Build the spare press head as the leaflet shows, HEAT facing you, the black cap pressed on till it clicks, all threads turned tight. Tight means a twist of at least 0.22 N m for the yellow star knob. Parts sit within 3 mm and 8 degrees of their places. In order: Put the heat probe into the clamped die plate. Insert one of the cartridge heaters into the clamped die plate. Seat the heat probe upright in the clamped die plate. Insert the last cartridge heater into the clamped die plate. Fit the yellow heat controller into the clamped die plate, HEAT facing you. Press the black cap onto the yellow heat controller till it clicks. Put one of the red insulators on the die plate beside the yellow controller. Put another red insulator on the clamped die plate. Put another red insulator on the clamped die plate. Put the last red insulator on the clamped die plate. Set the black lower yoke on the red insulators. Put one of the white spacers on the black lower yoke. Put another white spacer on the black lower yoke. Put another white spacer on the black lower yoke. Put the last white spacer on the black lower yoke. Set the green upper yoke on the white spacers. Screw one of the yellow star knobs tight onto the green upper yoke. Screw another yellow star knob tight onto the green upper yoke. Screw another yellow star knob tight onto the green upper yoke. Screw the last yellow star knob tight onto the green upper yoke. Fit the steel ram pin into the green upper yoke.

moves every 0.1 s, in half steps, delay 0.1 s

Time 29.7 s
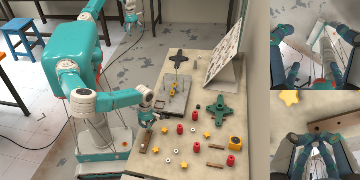C541 R489727446500600500402500480008t500490622i510500623m500511623r490500623e434645408 L475690624500600500594500466095t500554623i554500623m500446623r446500623e431634683

R509440587500494500500e541478529
R513444605500492500500e557478541
R515448609500492500500e564478551 L499498502
R523450608500494500500
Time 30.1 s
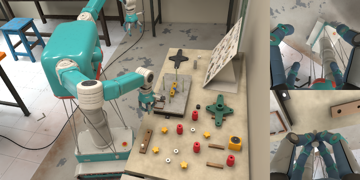C541 R492715465500600500403500476008t500490622i510500623m500511623r490500623e442640413 L475690625500600500594500466095t500554623i554500623m500446623r446500623e431634683

R536448605500494500500
R546448601502492501500
R557450596503492500500
R569452588501494498500
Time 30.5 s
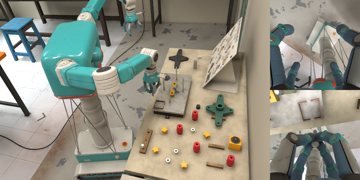C541 R500704488499600500404500471008t500490622i510500623m500511623r490500623e456637427 L475690625500600500594500466095t500554623i554500623m500446623r446500623e431634683

R575454583500494500500
R583460579500492500500
R587474574501492498500
R582502565500494497500
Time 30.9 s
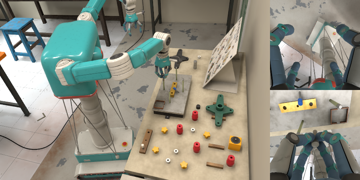C541 R517696505499600500406499466008t500490622i510500623m500511623r490500623e469636447 L475690625500600500594500466095t500554623i554500623m500446623r446500623e431634683

R570534556498494499500
R551568539500494500500
R532588524501494498500
R516580509
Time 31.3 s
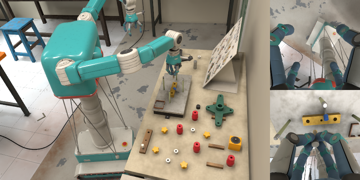C541 R530706516499600500408499461008t500490622i510500623m500511623r490500623e476644466 L475690625500600500594500466095t500554623i554500623m500446623r446500623e431634683

R505556504500498497500
R500526500
R497506500
hold
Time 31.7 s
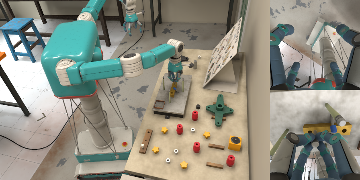C541 R532716517500600500408500460008t500490622i510500623m500511623r490500623e478651469 L475690625500600500594500466095t500554623i554500623m500446623r446500623e431634683

hold
R500496500
hold
R497498500500498497500
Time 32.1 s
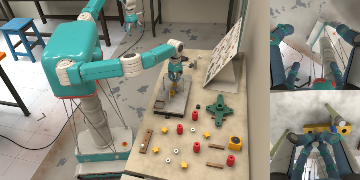C541 R532716517500600500408500460008t500490622i510500623m500511623r490500623e478651469 L475690625500600500594500466095t500554623i554500623m500446623r446500623e431634683

R497498500496498492500
R497496500491500483500e497474498
R496496502485502473500
R496496502481500468500
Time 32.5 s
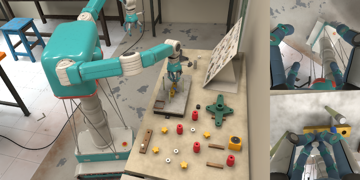C541 R532716517509599495409506459008t500490622i510500623m500511623r490500623e478649468 L475690625500600500594500466095t500554623i554500623m500446623r446500623e431634683

R494498501481500468500
R497498500483500472500
R497496500489500479500
R496496502494500488500
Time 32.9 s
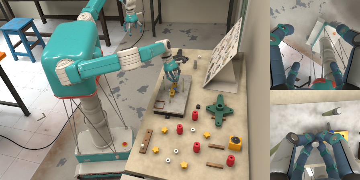C541 R532716517530594483412520458008t500490622i510500623m500511623r490500623e477643469 L475690625500600500594500466095t500554623i554500623m500446623r446500623e431634683

R497496500496500495500
hold
hold
hold
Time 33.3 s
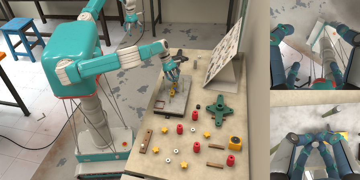C541 R532716517534592480413523457008t500490622i510500623m500511623r490500623e476642470 L475690625500600500594500466095t500554623i554500623m500446623r446500623e431634683

hold
R498498499
hold
hold
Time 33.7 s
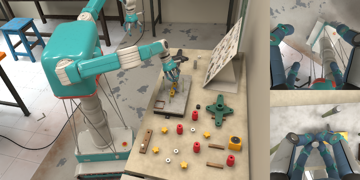C541 R532716517534592480413523457008t500490622i510500623m500511623r490500623e476642470 L475690625500600500594500466095t500554623i554500623m500446623r446500623e431634683

hold
R496498502
R495500506
R494502511502500501500
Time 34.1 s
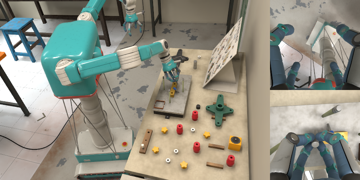C541 R532716517533592481413523457008t500490622i510500623m500511623r490500623e476642470 L475690625500600500594500466095t500554623i554500623m500446623r446500623e431634683

R496502512
R496502509
R496502509501500498500
R497500508
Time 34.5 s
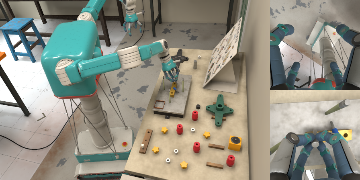C541 R531718519533593481412523457008t500490622i510500623m500511623r490500623e477643471 L475690625500600500594500466095t500554623i554500623m500446623r446500623e431634683

R496500505
R499502502
R497506500
R498508499
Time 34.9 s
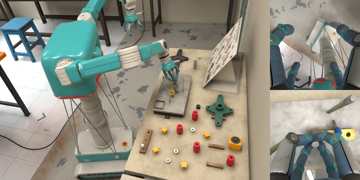C541 R531719520533592482413523457008t500490622i510500623m500511623r490500623e477643472 L475690625500600500594500466095t500554623i554500623m500446623r446500623e431634683

R498510499
hold
hold
R500508497500500503500t500509495i485499491r516499490
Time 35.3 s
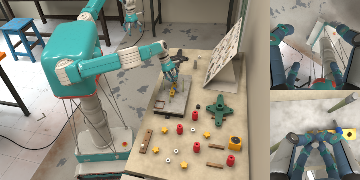C541 R531719521534592482413524457007t500490622i510500622m500511623r490500623e477644472 L474690625500600500594500466095t500554623i554500623m500446623r446500623e431634683

hold
hold
R500500497
R500494497
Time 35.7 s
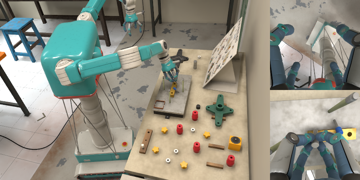C541 R531719521533593482413523457008t500490622i510500622m500511623r490500623e477644472 L474690625500600500594500466095t500554623i554500623m500446623r446500623e431634683

R500490497
R498488499
R497488500
hold
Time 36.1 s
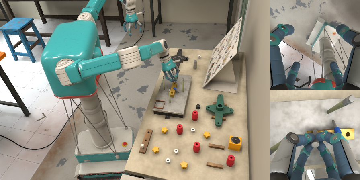C541 R531718520533593482412523457008t500490622i510500622m500511623r490500623e477643472 L475690625500600500594500466095t500554623i554500623m500446623r446500623e431634683

R500496500
hold
hold
R497502500500500497500
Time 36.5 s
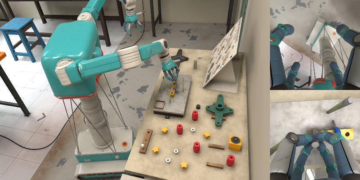C541 R531717520533593482412523458008t500490622i510500622m500511623r490500623e477643472 L475690625500600500594500466095t500554623i554500623m500446623r446500623e431634683

R497506500i485499492m500484490r516499490
R497506500
R498506499
R498508499
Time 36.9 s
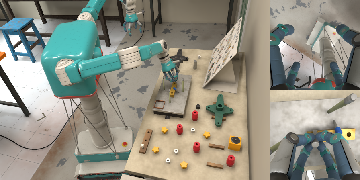C541 R531719520534592482413524457008t500490622i511500623m500511622r490500623e477643472 L475690625500600500594500466095t500554623i554500623m500446623r446500623e431634683

R498512499
hold
hold
hold
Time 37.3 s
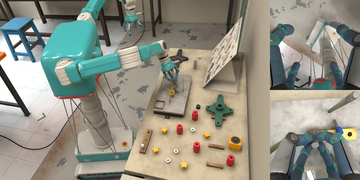C541 R531719521534592482413524457007t500490622i511500622m500511622r490500622e477644472 L474690625500600500594500466095t500554623i554500623m500446623r446500623e431634683

hold
Ri485499492m500484491r516499491
R498508496
R498506496
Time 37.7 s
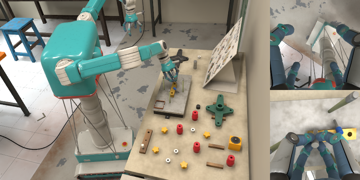C541 R531719521535592482413524457007t500490622i511500622m500511622r490500622e477644472 L474690625500600500594500466095t500554623i554500623m500446623r446500623e431634683

R500504497
R500504500
R499502502
hold
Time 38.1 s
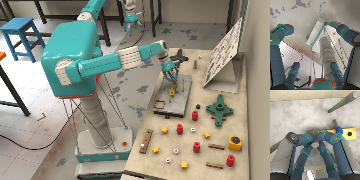C541 R531719521534592482413524457008t500490622i511500622m500511622r490500623e477643472 L475690625500600500594500466095t500554623i554500623m500446623r446500623e431634683

R501498498
hold
Ri485499492r516499490
R497498498i485499492r516499490
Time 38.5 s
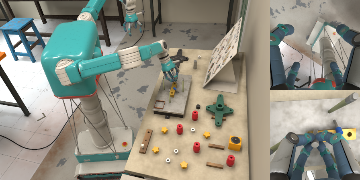C541 R531719521534592482413524457008t500490622i511500622m500511622r490500623e477643472 L475690625500600500594500466095t500554623i554500623m500446623r446500623e431634683

Ri485499492r516499490
R500500497i485499492r516499491
R501502498i485499492r516499491
R501504498i485499492r516499491
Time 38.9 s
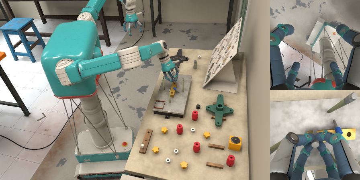C541 R531719521534592482413524457008t500490622i511500623m500511622r490500623e477643472 L475690625500600500594500466095t500554623i554500623m500446623r446500623e431634683

Ri485499492r516499491
Ri485499492r516499491
R497502498i485499492r516499491
R494502498i485499492r516499491
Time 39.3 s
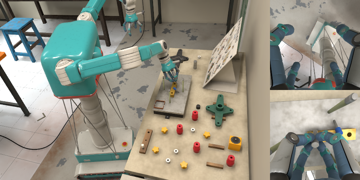C541 R531719521534592482413524457008t500490622i511500623m500511622r490500623e477644472 L475690625500600500594500466095t500554623i554500623m500446623r446500623e431634683

Ri485499492r516499490
R496500499i485499492r516499490
R497500500i485498492r516499490
R498500503i485498492r516499491
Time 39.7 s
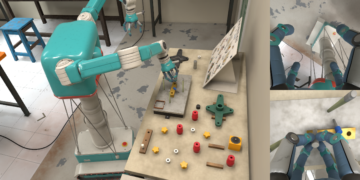C541 R530719520534592482413524457008t500490622i511500623m500511622r490500623e477643472 L475690625500600500594500466095t500554623i554500623m500446623r446500623e431634683

R496498505i485498492r516498491
R495500504i485498492r516498491
R499502502i485498492r517498490
R500504500i485498492r517498490
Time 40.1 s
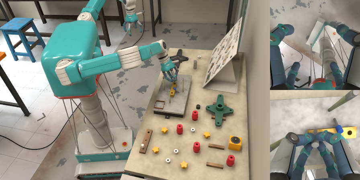C541 R530719521534592482413524458008t500490622i511500623m500511622r489500623e477643472 L475690625500600500594500466095t500554623i554500623m500446623r446500623e431634683

R501504498i485498492r517498490
Ri485498492r516498490
R498502499i485498492r516498490
R500500500i485498492r516498490
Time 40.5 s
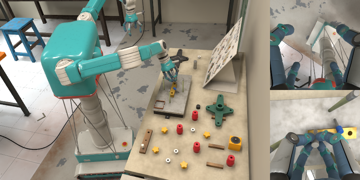C541 R530719521534592482413524457008t500490622i511500623m500511622r490500623e477643472 L475690625500600500594500466095t500554623i554500623m500446623r446500623e431634683

R502500501i485498492r516498490
R502498501i485498492r516498490
R502498501i485498492r516498490
R502498501i485498492r516498490
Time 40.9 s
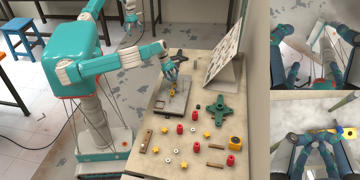C541 R531719521534592481413524457008t500490622i511500623m500511622r490500623e477644473 L475690625500600500594500466095t500554623i554500623m500446623r446500623e431634683

R502496501i485498492r516498490
R501496498i485498492r516498490
R501498498i485498492r516498491
R501502498i485498492r516498491
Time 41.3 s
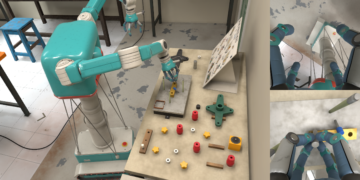C541 R531719521534592482413524458008t500490622i511500623m500511622r490500623e477644473 L475690625500600500594500466095t500554623i554500623m500446623r446500623e431634683

R501504498i485498492r516498491
R500504497i485498492r516498491
Ri485498492r516498491
Ri485498492r516498491
